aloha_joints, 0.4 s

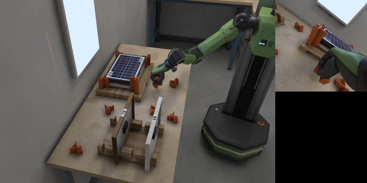R joints 35 39 85 -106 60, 535 -512 66, 1 1 -100, 19 -98 -1, 2, tips 16 38 124, 24 55 125, 6 54 125, -10 40 60. Torso joints 575. Base. Camera 1624 -70 972, -68 -36 -64, -46 89 0
[0.605, 0.675, 1.490, -1.857, 1.053, 0.02, 0.016, 0.038, 0.124, 0.024, 0.055, 0.125, 0.006, 0.054, 0.125, -0.010, 0.040, 0.060, 0.575, 0.000, 0.000, 0.000]

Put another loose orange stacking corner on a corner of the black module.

[0.872, 0.712, 1.291, -1.802, 0.785, 0.00, 0.017, 0.056, 0.117, 0.022, 0.046, 0.122, 0.006, 0.045, 0.120, -0.010, 0.041, 0.058, 0.575, 0.000, 0.000, 0.000]
